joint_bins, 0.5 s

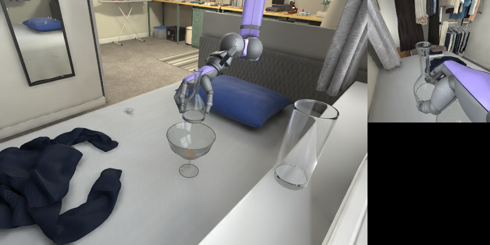R joints -32 7 104 54 -53 30, 528 159 371, 44 43 -79, 71 -71 1, 58, tips 15 10 123, 21 82 123, 4 84 123, -12 80 120, -27 78 107. Torso joints 533. Base. Camera 986 551 693, -62 -58 -53, -70 71 3

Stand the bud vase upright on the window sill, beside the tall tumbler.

86 148 136 162 113 86 118 128 128 128 128 128 128 128 128 128 128 128 128 128 128 128 128 128 128 128
